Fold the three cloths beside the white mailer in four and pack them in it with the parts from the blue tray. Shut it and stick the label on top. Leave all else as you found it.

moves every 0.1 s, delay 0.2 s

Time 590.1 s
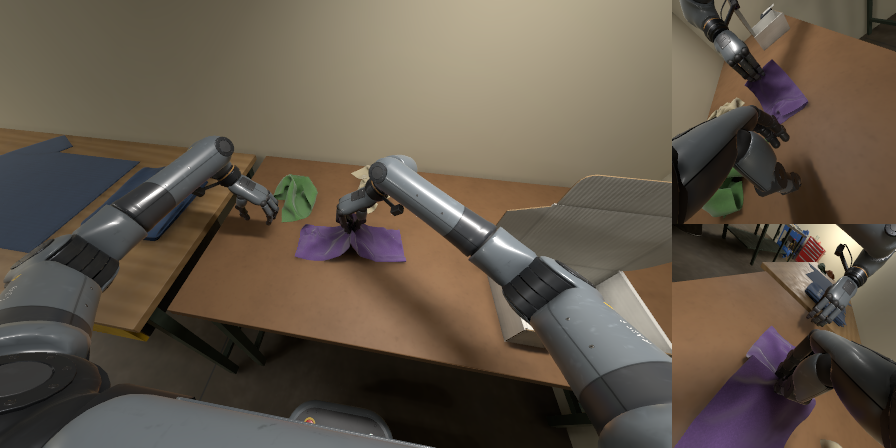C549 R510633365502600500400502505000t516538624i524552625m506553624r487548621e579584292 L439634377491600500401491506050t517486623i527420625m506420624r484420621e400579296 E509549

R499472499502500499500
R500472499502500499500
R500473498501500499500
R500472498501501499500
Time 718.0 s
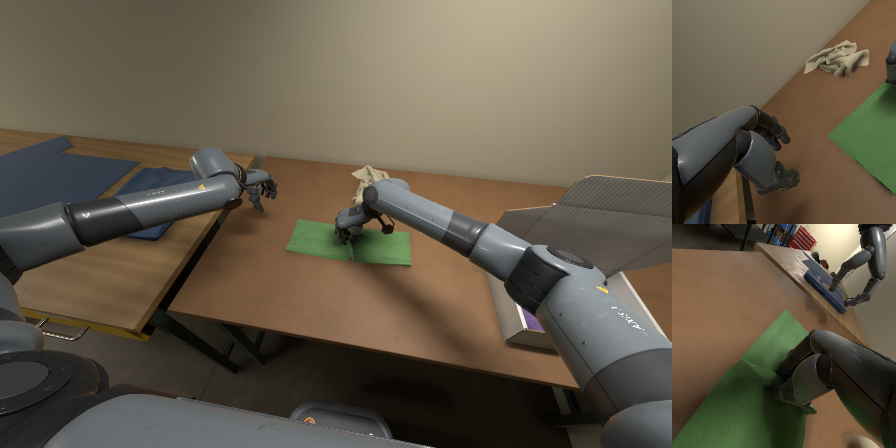C549 R508652367501600500401501513004t516531624i524552625m506551625r487548621e578581295 L445624387502600505466505406040t517481623i526425625m506425625r485425621e386560288 E509549

Rt502524493i499491496m500496497
R500504499t502523492i499489495
Rm500494497
hold
hold
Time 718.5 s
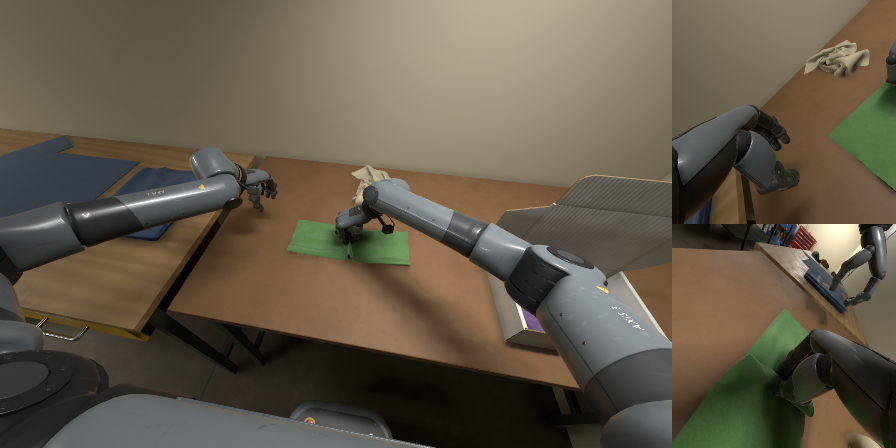C549 R509652367501600500401501513000t517536624i524552625m506551625r487548621e578581295 L445624387502600505466505406040t517481623i526425625m506425625r485425621e386560288 E509549

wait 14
R500497499
R500489499
R500479500
R500472500500499500500
R500469499
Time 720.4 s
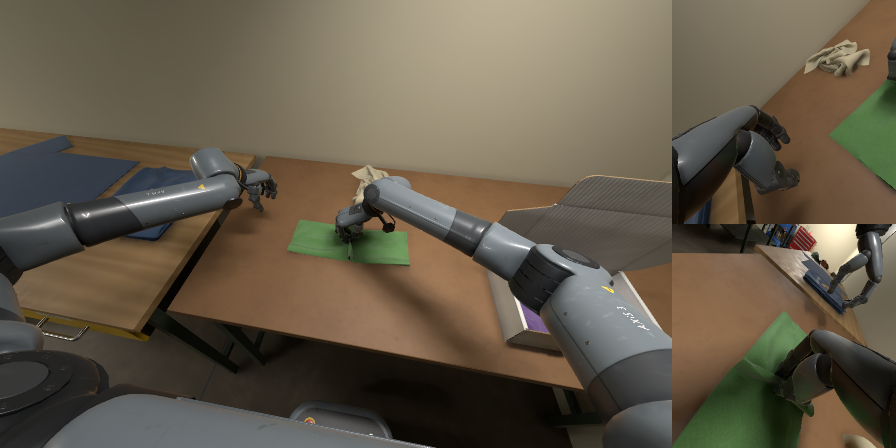C549 R509646366501600500401501513000t517536624i524552625m506552625r487548621e580579294 L445625386502600505466505406040t517481623i526425625m506425625r485425621e386560288 E509549

R500468499
R500469499500500499500
R500469499e508483503
R500468498
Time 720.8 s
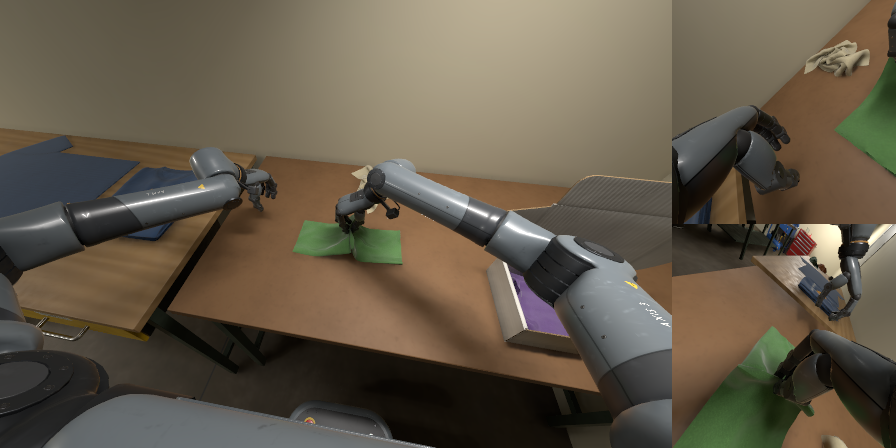C549 R509632366502600500401502513000t517536624i524552625m506552625r487548621e584574295 L445625386502600505466505406040t517481623i526425625m506425625r485425621e386560288 E509549

R500469498499501499500
R500469497
R500470496
R500471495500502499500
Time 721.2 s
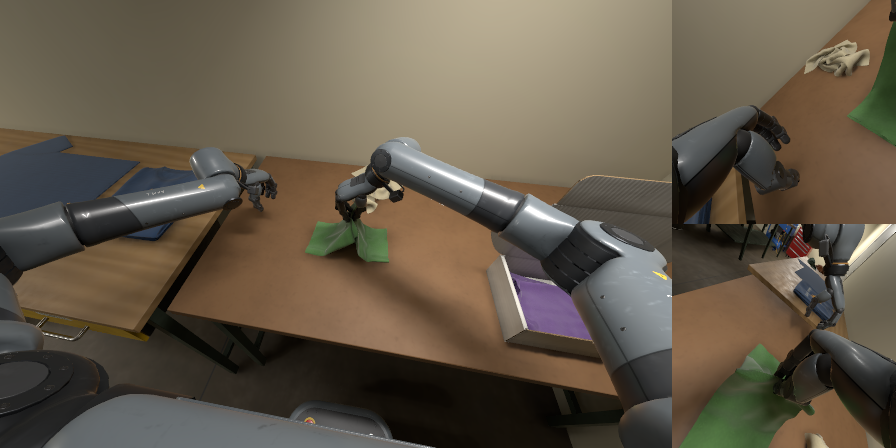C549 R509620365503600500401503514000t517536624i524552625m506552625r487548621e587568296 L445625386502600505466505406040t517481623i526425625m506425625r485425621e386560288 E509549

R500471494499504498500
R500471490499505498500
R501472487499505498500
R502473485499505498500
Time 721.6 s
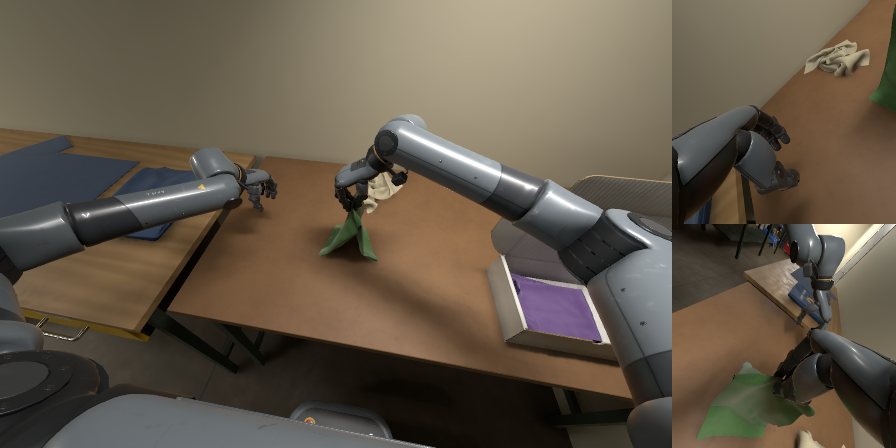C549 R509608362505600499402505518000t516536624i524552625m506552625r487548621e590562295 L445625386502600505466505406040t517481623i526425625m506425625r485425621e386560288 E509549

R502474484499505498500e512485495
R501479485500505498500e510486496
R501485489
R500493494499501500500
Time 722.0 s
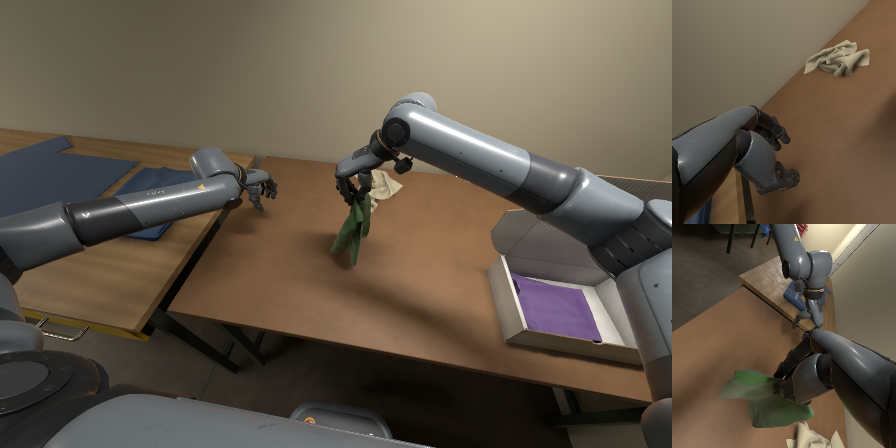C549 R510596355508600498404508526000t516536624i524552625m506552625r487548621e595556294 L445624386502600505466505406040t517481623i526425625m506425625r485425621e386560288 E509549

hold
R500500500
hold
hold
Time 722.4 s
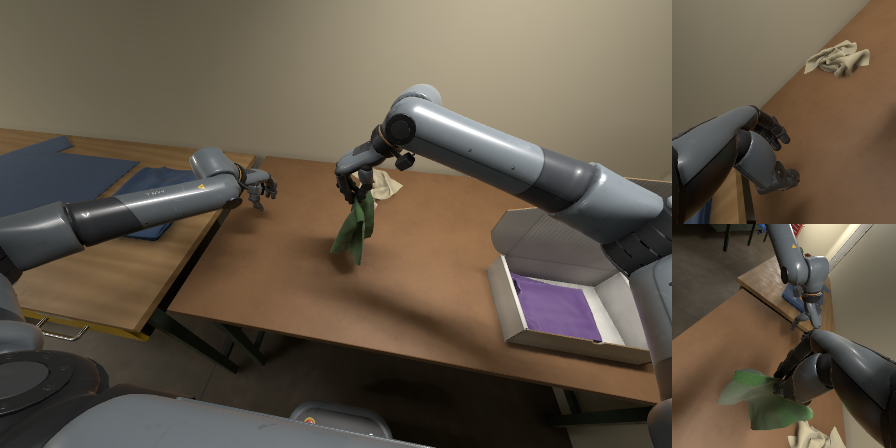C549 R510595354508600497404508527000t516536624i524552625m506552625r487548621e596556293 L445624386502600505466505406040t517481623i526425625m506425625r485425621e386560288 E509549

hold
hold
hold
hold
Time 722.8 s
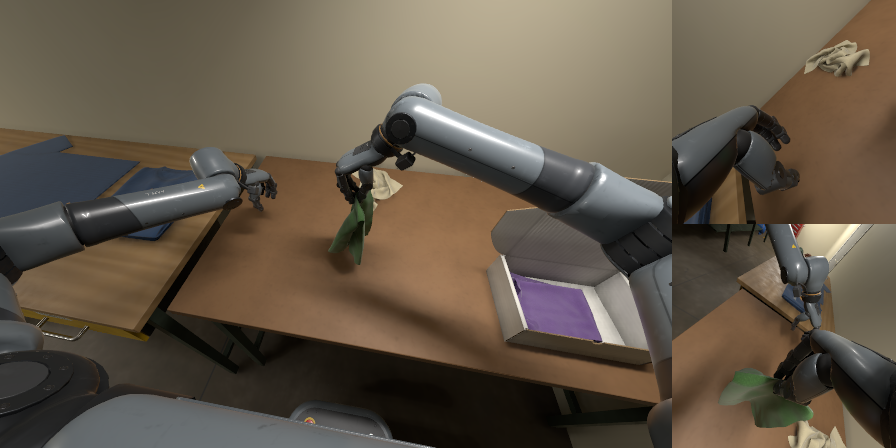C549 R510595355508600497404508527000t516536624i524552625m506552625r487548621e596556293 L445624386502600505466505406040t517481623i526425625m506425625r485425621e386560288 E509549

hold
hold
hold
hold
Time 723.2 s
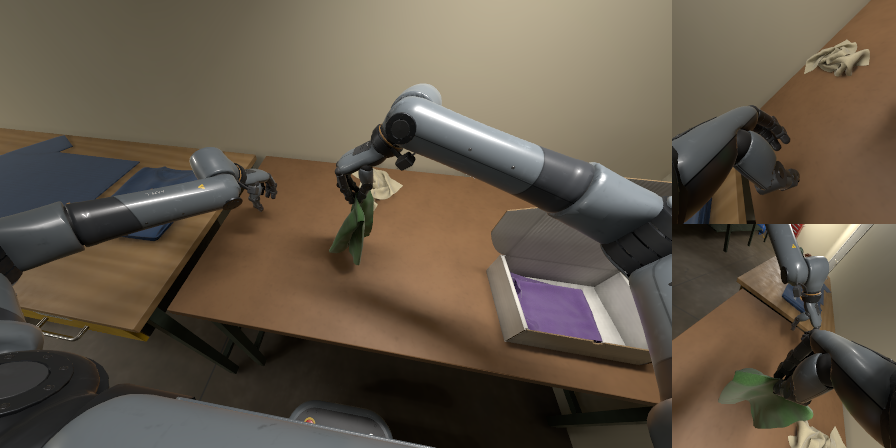C549 R510595355508600497404508527000t516536624i524552625m506552625r487548621e596556293 L445624386502600505466505406040t517481623i526425625m506425625r485425621e386560288 E509549

hold
hold
hold
hold
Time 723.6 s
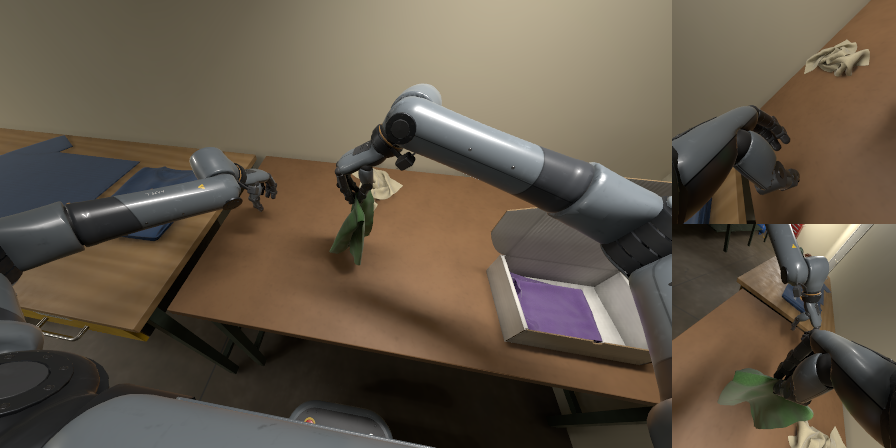C549 R510595355508600497404508527000t516536624i524552625m506552625r487548621e596556293 L445624386502600505466505406040t517481623i526425625m506425625r485425621e386560288 E509549

hold
R500499498500504499500
R501499495500509499500
R502498493499513499500
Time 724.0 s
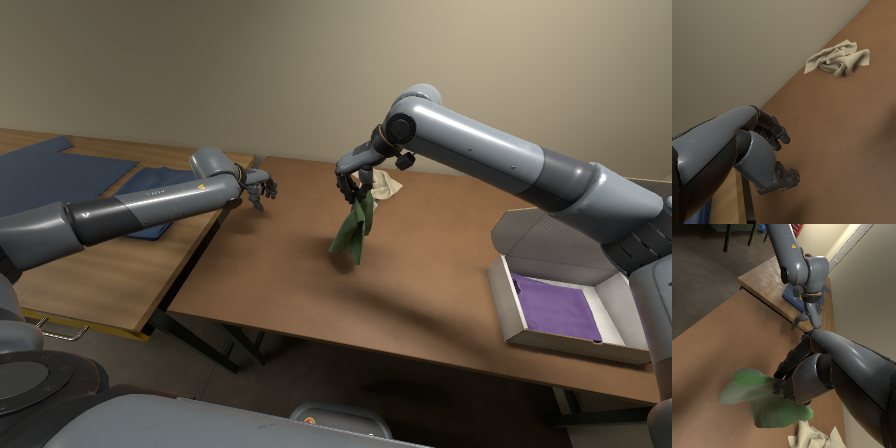C549 R510595354509600497405509531000t516536624i524552625m506552625r487548621e596555293 L445624386502600505466505406040t517481623i526425625m506425625r485425621e386560288 E509549

R503498491498517498500
R502498491498518498500
R503498491498518498500
R503498491498519498500
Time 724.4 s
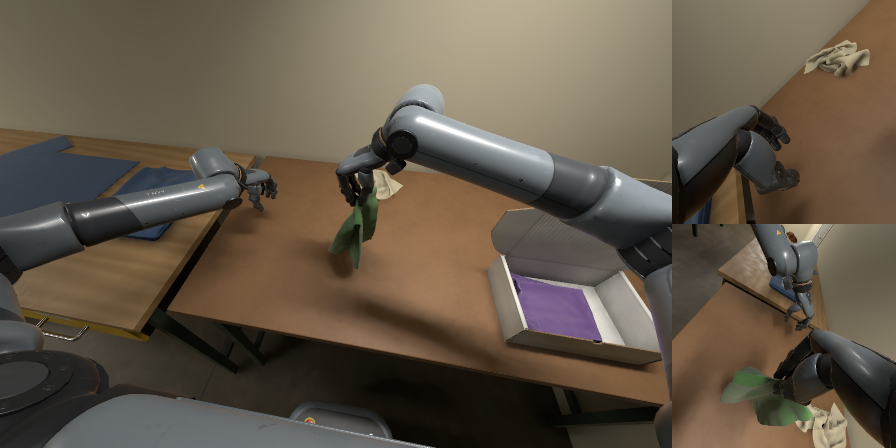C549 R511594350510599492416513553000t516536624i524552625m506552625r487548621e599554291 L445624386502600505466505406040t517481623i526425625m506425625r485425621e386560288 E509549

R503498492498519498500
R503498493498518498500
R503498493498518498500
R504499494498519498500
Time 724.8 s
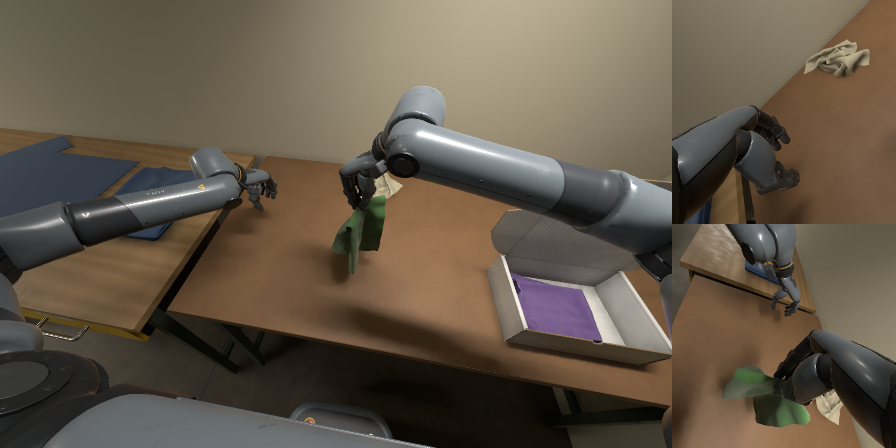C549 R512593347510599487434517573000t516536624i524552625m506552625r487548621e601553290 L445624386502600505466505406040t517481623i526425625m506425625r485425621e386560288 E509549

R504499494498519498500e500495500
R505499495499518498500e499493501
R505500496498518498500
R505500496497518499500
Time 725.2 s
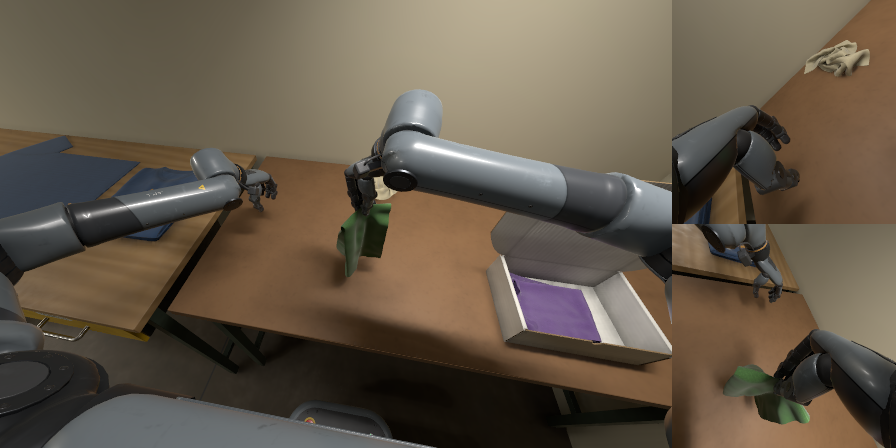C549 R514594345509598482455520587000t516536624i524552625m506552625r487548621e601552289 L445625387502600505466505406040t517481623i526425625m506425625r485425621e386561288 E509549

R505499497497518500500
R506500498496518500500
R506500498496518500500
R506500498496518500500
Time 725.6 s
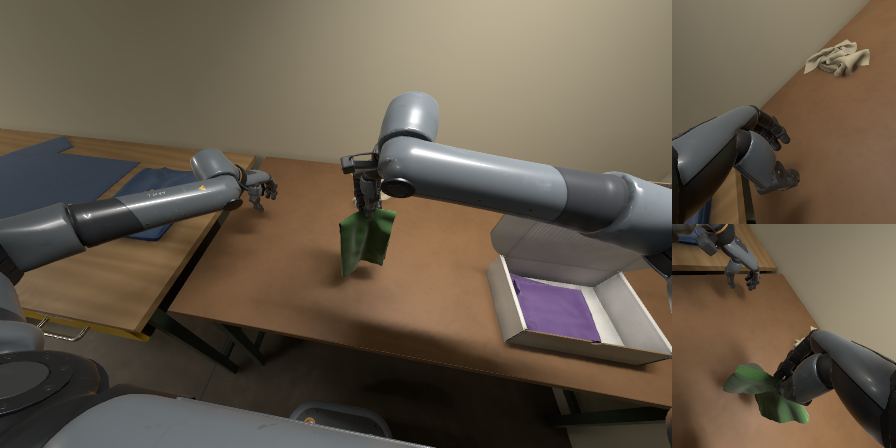C549 R516594343504597476480524595000t516536624i524552625m506552625r487548621e601551290 L445625386502600505466505406040t517481623i526425625m506425625r485425621e386561288 E509549

R506500498496518501500
R506500499496518501500
R507500499496518500500
R507500498496518500500e498496502
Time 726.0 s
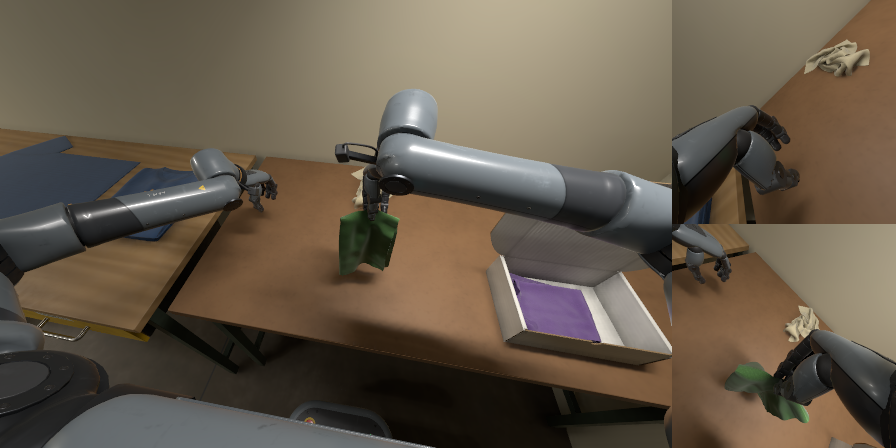C549 R519594342495595471506530595000t515536624i524552625m506552625r487548621e600551290 L445625386502600505466505406040t517481623i526425625m506425625r485425621e386561288 E509549

R507500498496519501500e499496501
R507500498496519501500
R507500498496518500500
R508500497496518500500
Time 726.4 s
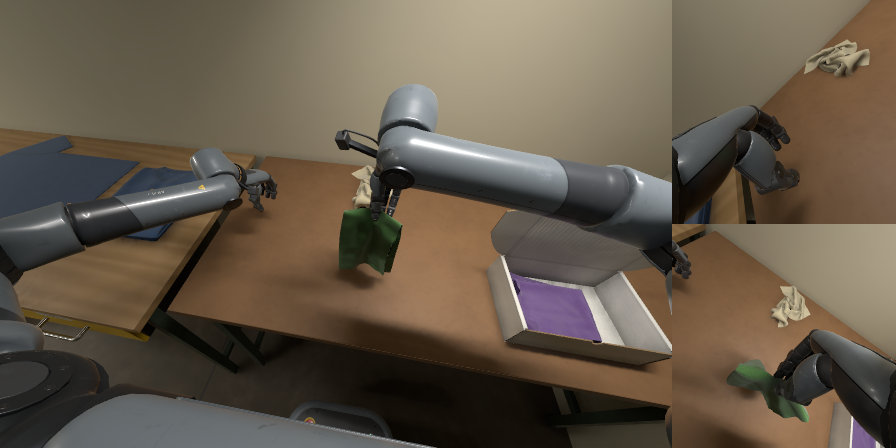C549 R521594342486594468532535588000t515536624i524552625m506552625r487548621e600550290 L445625387502600505466505406040t517481623i526425625m506425625r485425621e386561288 E509549

R507500497496518501500
R508500497496518501500
R508500496497518501500
R507501496497518502500
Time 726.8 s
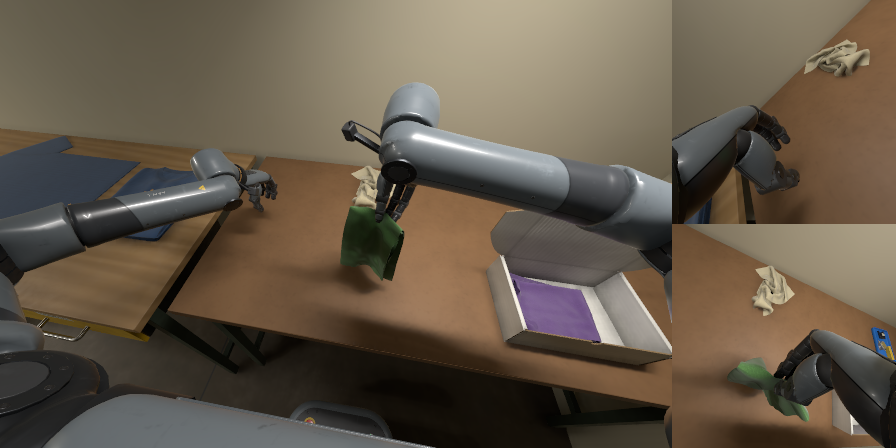C549 R525594340475591468557541572000t515536624i524552625m506552625r487548621e601551290 L445625386502600505466505406040t517481623i526425625m506425625r485425621e386561288 E509549

R507502495498518503500
R507502494498518503500
R507502494498518503500e507499494
R507503493498519503500
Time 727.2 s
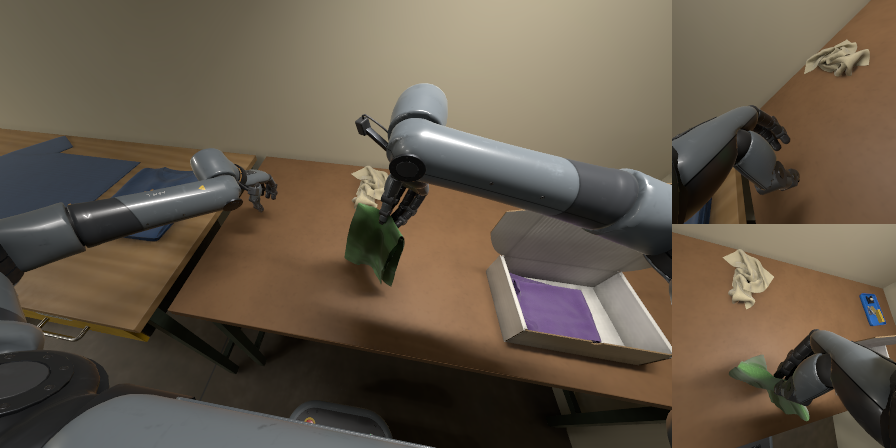C549 R527594338464589473570545555000t515536624i524552625m506552625r487548621e603552288 L445625386502600505466505406040t517481623i526425625m506425625r485425621e386561288 E509549

R508504493498519503500
R508505492498518503500
R509505492498518503500
R509506491498518503500
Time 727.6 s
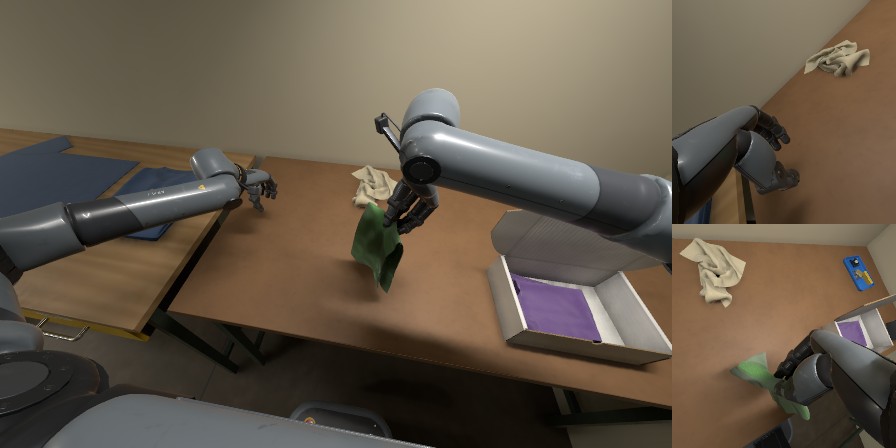C549 R530596335453587484581550530000t515536624i524552625m506552625r487548621e606552285 L445625386502600505466505406040t517481623i526425625m506425625r485425621e386560288 E509549

R511507491498518502500
R513509490499516502500
R515512488499513502500
R519518486499511502500
